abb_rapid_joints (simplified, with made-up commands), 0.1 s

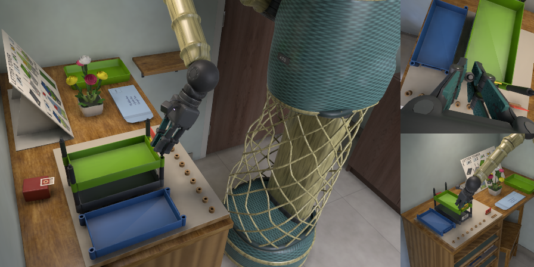R joints 117 8 57 103 79 60 103, 758 130 187, 49 -3 -87, -8 -100 -1, 13. Torso joints 775. Base. Camera 1110 805 838, -46 -64 -62, -85 52 8
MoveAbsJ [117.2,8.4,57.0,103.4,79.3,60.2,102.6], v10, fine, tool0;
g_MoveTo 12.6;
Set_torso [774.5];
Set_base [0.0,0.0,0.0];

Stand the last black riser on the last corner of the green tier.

MoveAbsJ [117.2,8.4,57.0,103.3,79.4,60.2,102.6], v10, fine, tool0;
g_MoveTo 0.0;
Set_base [0.2,0.0,0.0];
